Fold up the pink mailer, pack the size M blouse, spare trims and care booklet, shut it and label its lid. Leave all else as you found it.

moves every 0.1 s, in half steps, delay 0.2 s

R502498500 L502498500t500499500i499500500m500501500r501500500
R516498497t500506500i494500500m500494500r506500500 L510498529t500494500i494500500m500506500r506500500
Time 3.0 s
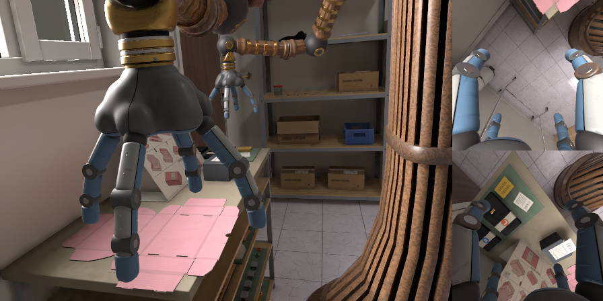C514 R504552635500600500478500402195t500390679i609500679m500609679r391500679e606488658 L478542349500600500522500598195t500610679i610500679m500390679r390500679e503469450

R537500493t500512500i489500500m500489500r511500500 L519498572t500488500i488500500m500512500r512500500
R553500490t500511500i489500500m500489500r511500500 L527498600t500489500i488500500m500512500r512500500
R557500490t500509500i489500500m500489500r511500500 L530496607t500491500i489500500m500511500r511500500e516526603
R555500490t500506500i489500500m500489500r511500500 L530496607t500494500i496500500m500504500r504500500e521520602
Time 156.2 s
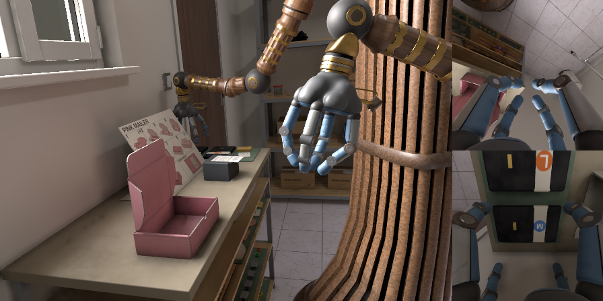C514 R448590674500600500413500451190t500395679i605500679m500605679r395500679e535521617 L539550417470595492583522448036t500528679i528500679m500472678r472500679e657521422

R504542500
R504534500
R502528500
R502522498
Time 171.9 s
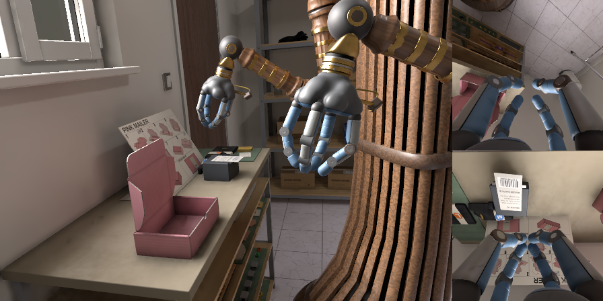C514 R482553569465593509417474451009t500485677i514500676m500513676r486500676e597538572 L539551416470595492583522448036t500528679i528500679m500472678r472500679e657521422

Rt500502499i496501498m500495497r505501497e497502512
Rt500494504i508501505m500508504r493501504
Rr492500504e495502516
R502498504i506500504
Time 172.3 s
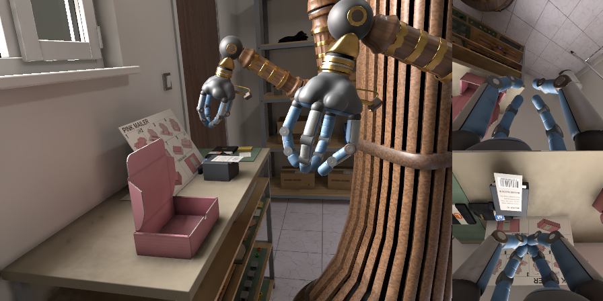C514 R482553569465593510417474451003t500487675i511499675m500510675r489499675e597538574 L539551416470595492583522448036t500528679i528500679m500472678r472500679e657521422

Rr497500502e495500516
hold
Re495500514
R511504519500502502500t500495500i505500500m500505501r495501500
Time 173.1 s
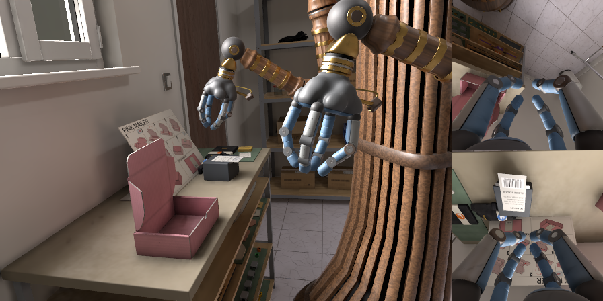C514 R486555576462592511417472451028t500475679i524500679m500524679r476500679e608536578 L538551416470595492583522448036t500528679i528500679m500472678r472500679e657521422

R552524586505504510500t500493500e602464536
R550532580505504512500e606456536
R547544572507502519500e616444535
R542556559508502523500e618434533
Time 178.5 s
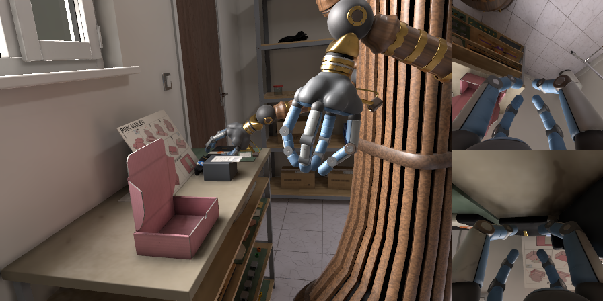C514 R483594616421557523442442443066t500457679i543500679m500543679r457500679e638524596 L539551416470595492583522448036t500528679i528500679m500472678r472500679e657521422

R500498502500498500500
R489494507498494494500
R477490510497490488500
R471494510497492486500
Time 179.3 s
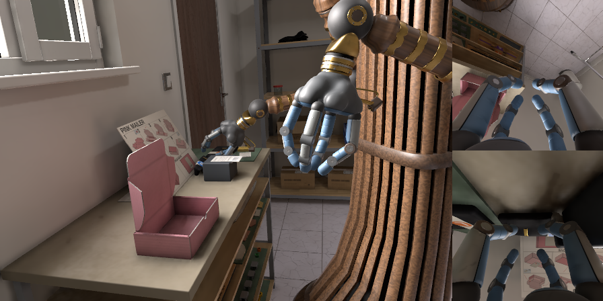C514 R477594618426566516440447440066t500457679i543500679m500543679r457500679e629525611 L539550417470595492583522448036t500528679i528500679m500472678r472500679e657521422

R490516501497502488500i501502500
R494516502497502486500
R498516502497500486500t500497500i503502500m500500499r499500500
R498514500497500484500t500495501
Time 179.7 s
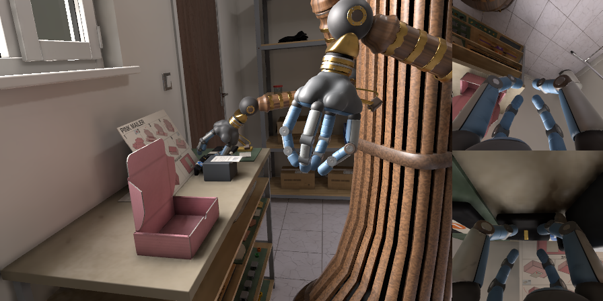C514 R474597619434574514435452441064t500459678i542499679m500543679r457500679e622528612 L539550417470595492583522448036t500528679i528500679m500472678r472500679e657521422

R498514500496502478500t500493502i505500501m500502500r498500500
R498514500494502473500t500491503i506499501
R498514502492502469500t500488503i509499501m500502500r498500500
R498516502492502467500t500486504i510499502
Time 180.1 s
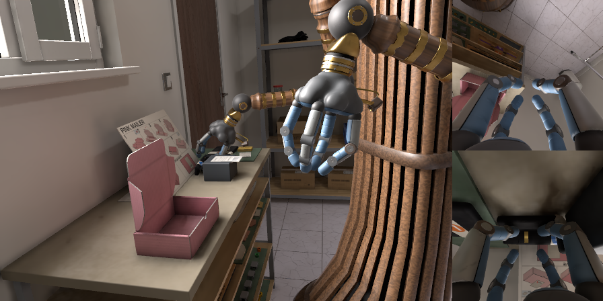C514 R473598619445583512429460442062t500462677i540501677m500544679r456500679e614531611 L539550416470595492583522448036t500528679i528500679m500472678r472500679e657521422

R498516504492502467500t500484504i511499503
R500516504493502465500t500483504i512499503
R500518502495502466500t500482505i512499504
R500520502494502469500t500483505i512499504
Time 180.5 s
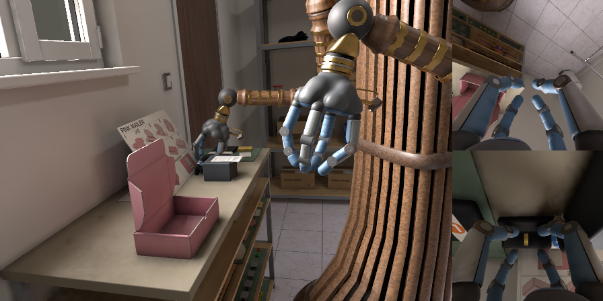C514 R472599619465593507421475443065t500461676i541500677m500545679r455500679e598536604 L539551416470595492583522448036t500528679i528500679m500472678r472500679e657521422

R502520502494502471500t500484505i512500504
Rt500496502i501502501m501497500r505499499
Rt500504499i493502498m502492498r510499497
R508518503500504498500t500506498i491503497m502490497r511499496
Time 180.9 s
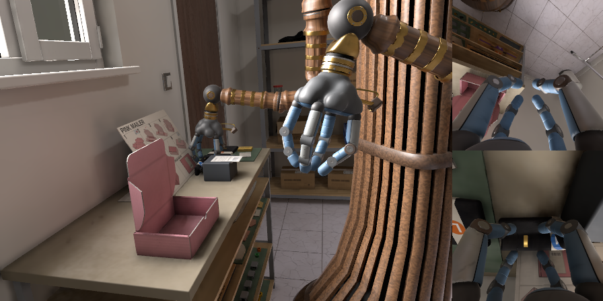C514 R472600619485599503418489444073t500453679i546497679m498546678r453501679e583539592 L539551416470595492583522448036t500528679i528500679m500472678r472500679e657521422

Rt500506498i491502497m503489497r511499497
R506514504500502498500t500505499i493502498m503488497r512498497
R504510506499502492500
R504506506497502488500i496502499
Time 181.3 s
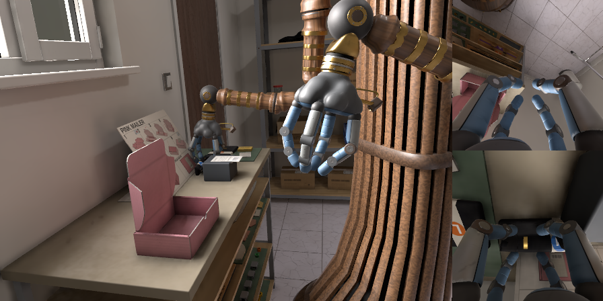C514 R472601619486599503417490444066t500459676i539498676m497546678r455502678e582539592 L539551416470595492583522448036t500528679i528500679m500472678r472500679e657521422

R504506502497502486500t500501500i496502499m502489497r511498497
R506506500497502484500
R506506498497502486500
R504508496t500498501i502501501m500496499r506499499
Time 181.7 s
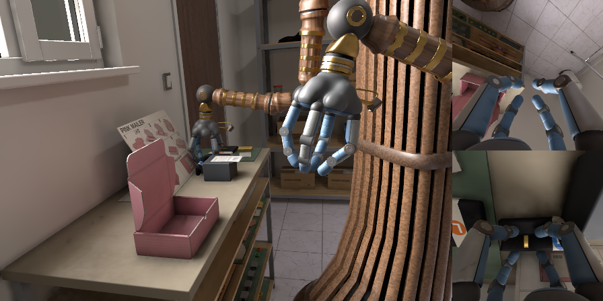C514 R472601619493600502417495445059t500462676i534498675m500541677r458501677e574539584 L539551416470595492583522448036t500528679i528500679m500472678r472500679e657521422

Rt500497501i505502502m500499500r504499500
R506508498498502496500t500496501i506502502m500501500r503499500
hold
R504508498
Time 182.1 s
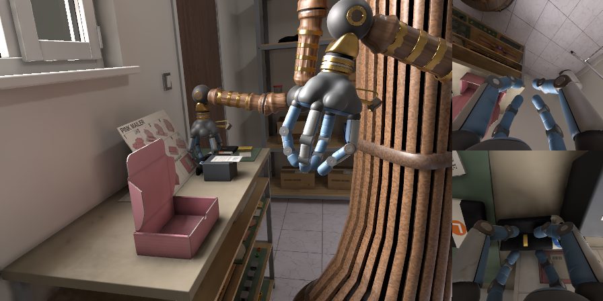C514 R472601619497600501417498445058t500461676i534497676m500539677r458501677e571538582 L539550417470595492583522448036t500528679i528500679m500472678r472500679e657521422

hold
Rt500498501
hold
hold
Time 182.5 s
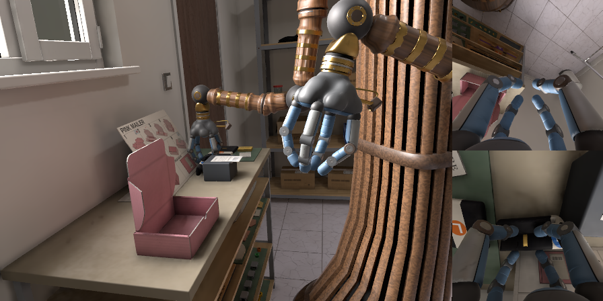C514 R472601619498600501417499445059t500460676i535497676m500539676r458501677e570538582 L539551417470595492583522448036t500528679i528500679m500472678r472500679e657521422

R504500498
R504492500
R504478504500502502500
R501462508t500502500i500503500m500497500r506500500
R503446514502502504500t500503500i497502500m500496500r505500500
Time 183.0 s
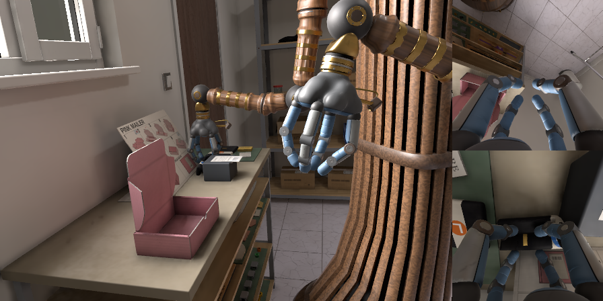C514 R472599619498600500417499445061t500459677i537497676m500539676r460500677e571538582 L539551417470595492583522448036t500528679i528500679m500472678r472500679e657521422

R505434518502502506500t500504499i496501499m500495499r505500499
R507422519502500506500t500505499i494500499m500494499r506500499
R509414517501500508500t500505499i493500498m500493498r507500498
R509424511501500508500t500500502i501500503m500502503r499500503
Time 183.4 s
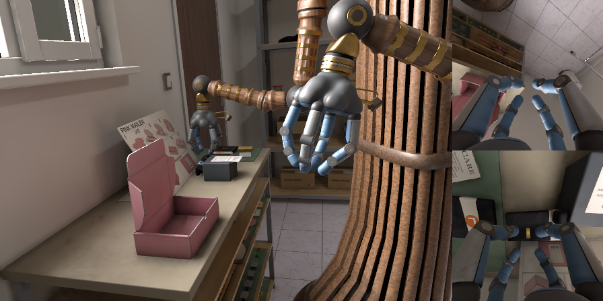C514 R472587621495600501417496445054t500462677i535500676m500535676r465500676e570538582 L539551416470595492583522448036t500528679i528500679m500472678r472500679e657521422

R508460507t500504502i498500503m500499503r502500503
Rt500507502i495500503m500495503r506500503
Rt500510501i490500501m500491501r510500501
Rt500509500i496500500m500492500r504500500
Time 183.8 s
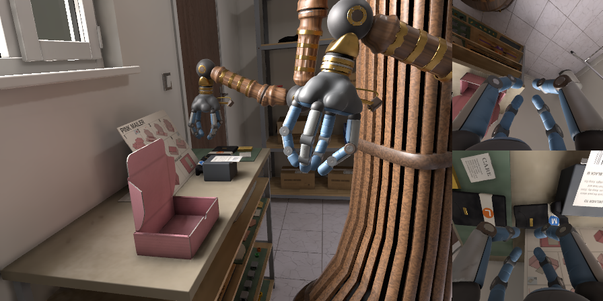C514 R474574623490599502417493445048t500466678i532500678m500534678r468500679e571538583 L539550416470595492583522448036t500528679i528500679m500472678r472500679e657521422

Rt500508496i487500494m500488494r513500494
Rt500502500i497500500m500498500r504500500
Rt500502499i496500498m500497498r504500498
Rt500508497i490500495m500489496r510500495
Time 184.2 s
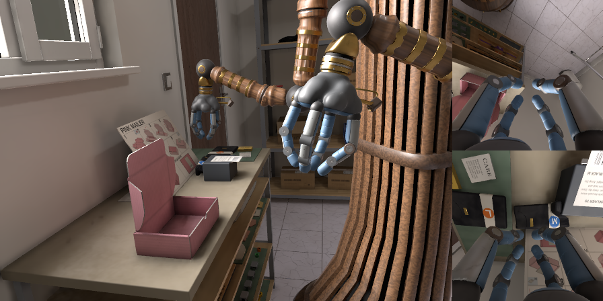C514 R473574623490600502417493445024t500478677i521500677m500522676r479500677e570538583 L539551416470595492583522448036t500528679i528500679m500472678r472500679e657521422

Rt500501501i501500501m500501502r498500501
Rt500501500i498500500m500499500r502500500
Rt500493503i510500504m500509504r490500504
R504506498500498502500t500489501i513500502m500512502r487500502
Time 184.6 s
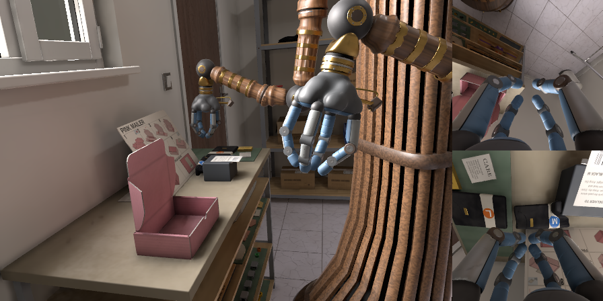C514 R473574623490600502417493445017t500481677i517500676m500518676r483500676e570538583 L539551416470595492583522448036t500528679i528500679m500472678r472500679e657521422

R506516496t500485501i517500502m500516502r482500502
R508520497500498502500t500483501i519500501m500518501r481500501
R508522497500496504500t500482501i519500501m500519501r481500501
R508524497500496504500t500482500i519500500m500519500r481500500
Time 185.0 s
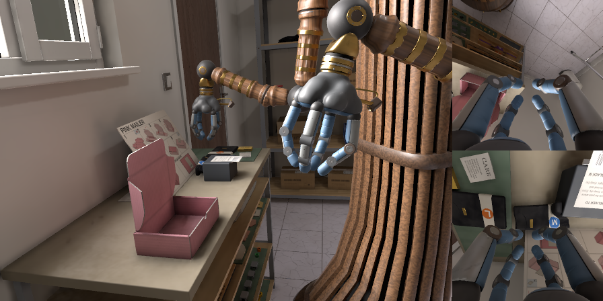C514 R474577623490599502417493444044t500468678i531500678m500531679r469500678e574539585 L539551416470595492583522448036t500528679i528500679m500472678r472500679e657521422

R508524497500496504500t500482500i519500500m500519500r481500500
R508524497t500482500i519500500m500519500r481500500
R506524496500498502500t500483500i518500500m500518500r482500500
R504524498
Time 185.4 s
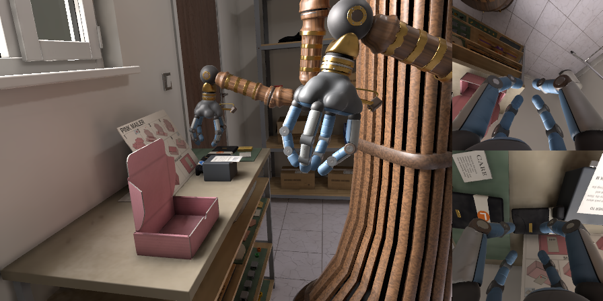C514 R475582622487599502419491442089t500445679i554500679m500554679r446500679e581539590 L539551416470595492583522448036t500528679i528500679m500472678r472500679e657521422

R502526498
R502526498
R502528498
R502528498
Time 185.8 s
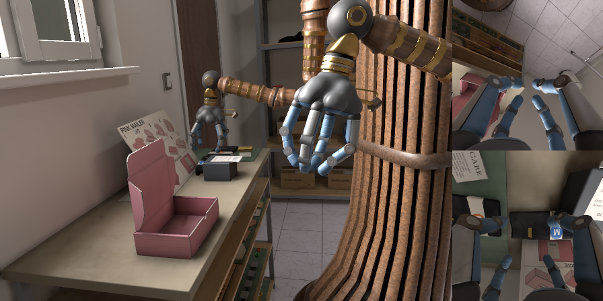C514 R476588621487599502420491441117t500431679i568500679m500568679r432500679e584539592 L539551416470595492583522448036t500528679i528500679m500472678r472500679e657521422

R502530498
R504530500
R504530500
R502526498i501502500
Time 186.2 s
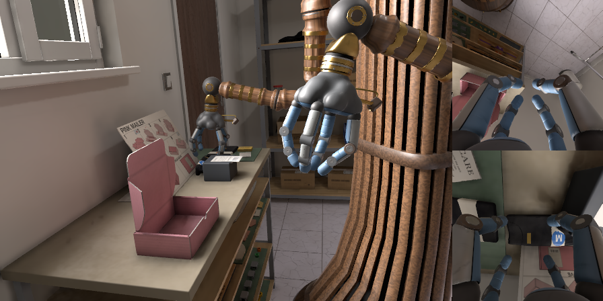C514 R476594620487599502420491441117t500431679i568499679m500568679r432500679e585538593 L539550416470595492583522448036t500528679i528500679m500472678r472500679e657521422

R502522498i502503500
R502520498500500500500i502503501
R504522498t500501500i500503501m501499500r501500500
R502522498t500507500i494502500m501493501r507500500
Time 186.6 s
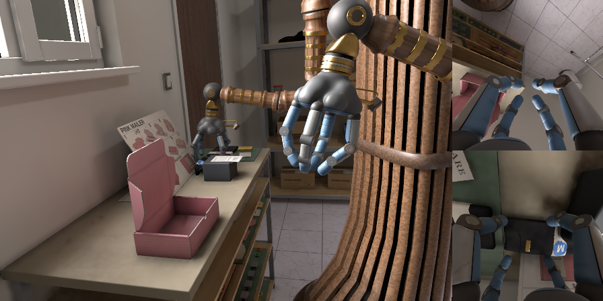C514 R476599621486599501420490441118t500431679i567498679m499569678r432500679e586538594 L539550417470595492583522448036t500528679i528500679m500472678r472500679e657521422

R500518496502502494500t500512500i488502500m502488502r512500501
R498518496i488501500r512500500
R496518496503500492500t500512500i488501500r512500500
R496520496503500492500i487501500m503488501r499500500
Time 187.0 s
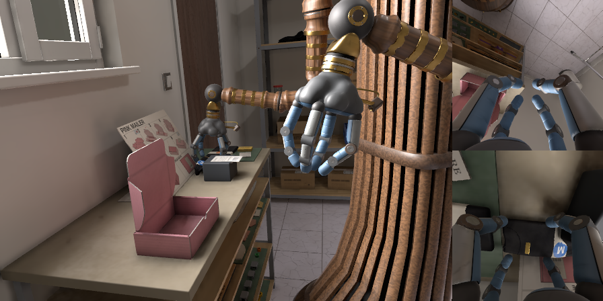C514 R476600620486599500420489441117t500431679i560499679m497568678r439500679e586538594 L539551416470595492583522448036t500528679i528500679m500472678r472500679e657521422

R496520496503500492500i487500500m503488501
R496520496501500492500t500513499i488500500m503488501
R498520498t500511499i494500499m504489501
R502520500503500490500t500513500i496500500m504503502
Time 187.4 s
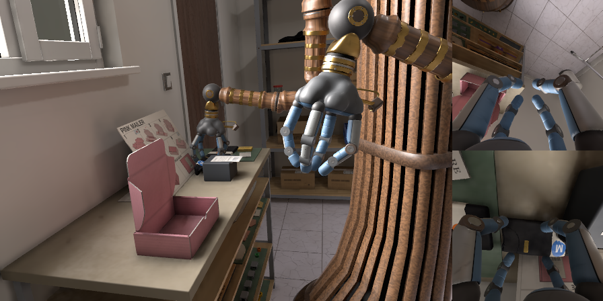C514 R475600619487599500420490441101t500440679i546500679m496561677r440500679e583539592 L539551416470595492583522448036t500528679i528500679m500472678r472500679e657521422

R502518502t500513500
R502518502503500490500t500512500
R496512496500500494500t500500499i494500498m502492499r507500498
R494510496500500496500t500504498i487500495m502483497r516500497
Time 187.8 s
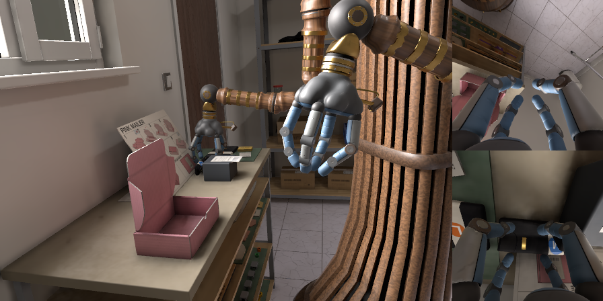C514 R475601619491600501419493441089t500454679i540500679m498562679r439500679e579539589 L539551416470595492583522448036t500528679i528500679m500472678r472500679e657521422

R494510496t500509495i480500491m502475494r523500494
R498506498500500498500
R500504498498500498500t500511497i487500495m501482495r514500496
Rt500507499i492501499m501489498r508500499
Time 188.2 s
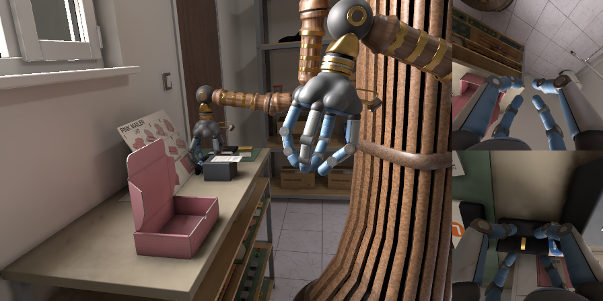C514 R473602618495600501419497441067t500461675i526500673m499547676r456500675e576539586 L539551416470595492583522448036t500528679i528500679m500472678r472500679e657521422

Rt500506499i493501499m501491498r506500499
Rt500504500i493502499m501491499r505500500
Rt500503500m501491498
R500502502t500503500i492503497m501491498r504500499
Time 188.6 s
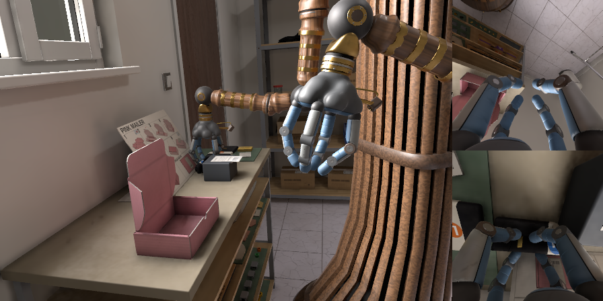C514 R473602618496600500419497441049t500470673i520497672m499538674r466500673e575539586 L539550416470595492583522448036t500528679i528500679m500472678r472500679e657521422

R502500502t500489506i524504507m502503505r492500506
R502500502i528505507r490500507
Rt500490504i531505507m503504505r490500506
Rt500493502i522504503r497500501
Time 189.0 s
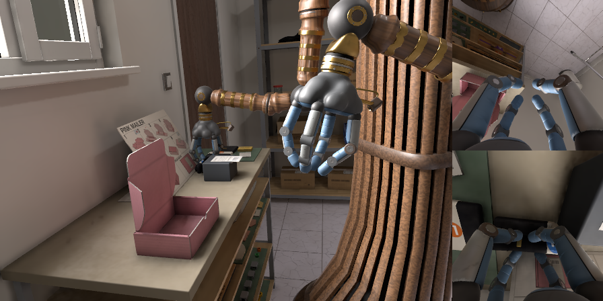C514 R473602618496600500419497441051t500467676i527499676m499538677r464500676e575539586 L539551416470595492583522448036t500528679i528500679m500472678r472500679e657521422

Rt500494502i517504503r501500499
hold
R500508496t500495502
R500510494500500500500i511504503
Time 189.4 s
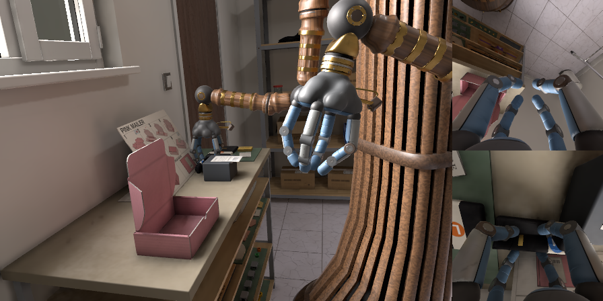C514 R473601618496600500419497441060t500462678i543499678m500541681r459500679e575539586 L539550417470595492583522448036t500528679i528500679m500472678r472500679e657521422

Ri510504503m501499499 L502500500
Rt500495502i509504503
Rm501499499 L502498500
R502510496t500495502i508505504m501499499
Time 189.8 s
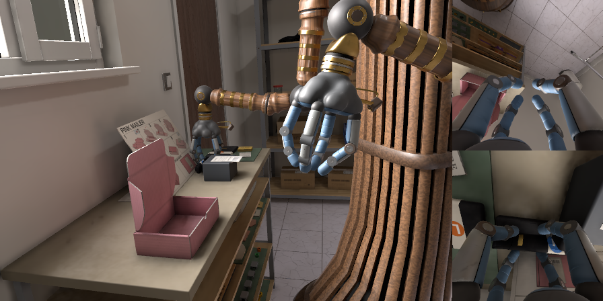C514 R473601618496600500419497441060t500461678i543499678m500541680r460500679e574539585 L539551416470595492583522448036t500528679i528500679m500472678r472500679e657521422

Rt500495502
Ri507505504m501499499
Rt500495502i507506503m501499499
Rm501499499 L502498498
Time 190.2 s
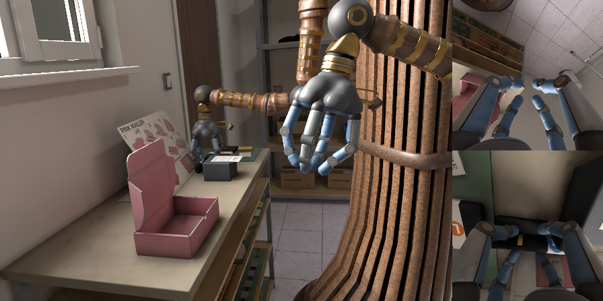C514 R473601618497600500420497441060t500461679i542499679m500540679r460500679e574539585 L539550416470595492583522448036t500528679i528500679m500472678r472500679e657521422

hold
Ri507506503
Ri507507503
Ri506507503
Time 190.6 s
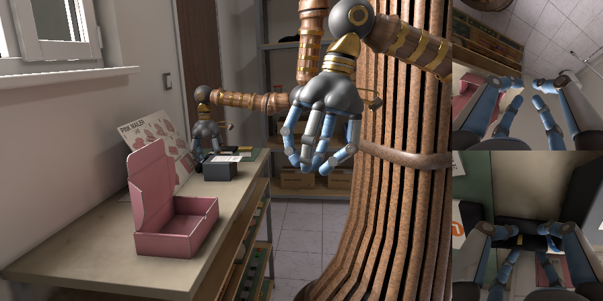C514 R473601618497600500420497441060t500460679i541499679m500540678r460500679e574539585 L539550416470595492583522448036t500528679i528500679m500472678r472500679e657521422

Rt500504500i497503501m501501500r505500500
Rt500511500i489502500r511500500
R500510498t500513500i487501500m500501501r512500500 L500500502
Rt500513500i486501500r513500500
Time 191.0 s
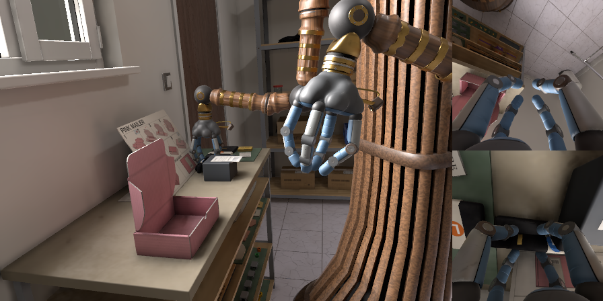C514 R474601617497600500420498441059t500461679i540499679m500540678r462500679e574539585 L539550416470595492583522448036t500528679i528500679m500472678r472500679e657521422

Rt500513499i486502499r513500499
R498508504t500503500i486502500r500500499
Rt500505497i493501496m500490497r512499494
Rt500511493i488499491m500478491r524498486
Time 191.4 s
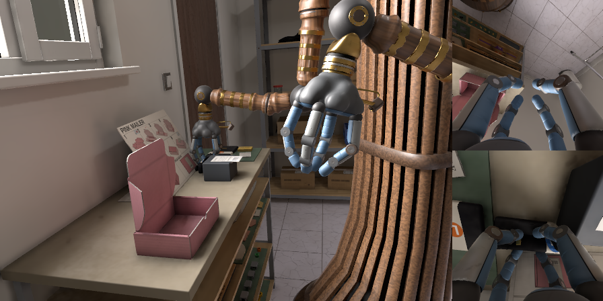C514 R474601617497600500419498441045t500476679i526499679m500541679r471501681e574539585 L539551416470595492583522448036t500528679i528500679m500472678r472500679e657521422

R498506500t500519489i481500486m500470486r534499480
Rm501477489r531498482
R500500498i482503489m502484493r527495484
R502496498t500515491m502487494r525491485
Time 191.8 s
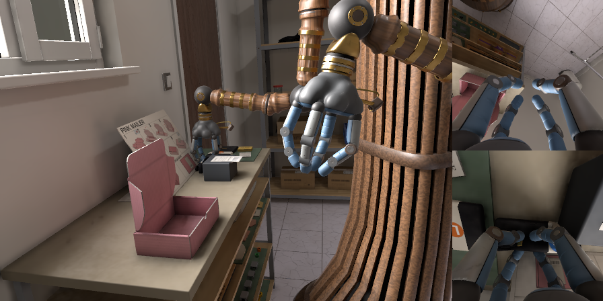C514 R473602617497600501419498441031t500478677i521496676m498529675r477504677e574539585 L539551416470595492583522448036t500528679i528500679m500472678r472500679e657521422

R502492500t500516490i483505490r524489485
R502488500r524487485
R502484500
R502478502i484506490r524485485
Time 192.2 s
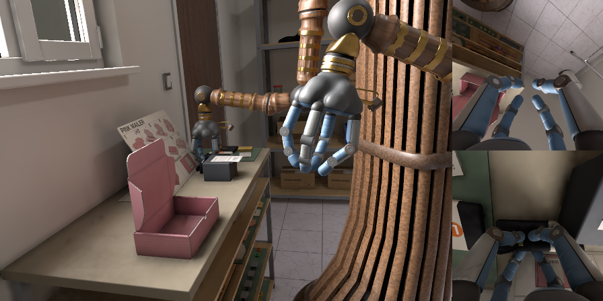C514 R473601617496600500419497441030t500479677i520495675m498529675r478506677e575539586 L539551416470595492583522448036t500528679i528500679m500472678r472500679e657521422

R500474502
R500470500t499517490i484507491m502488495r524484485
R502468500r524483485
R502464500t499518489r525482485
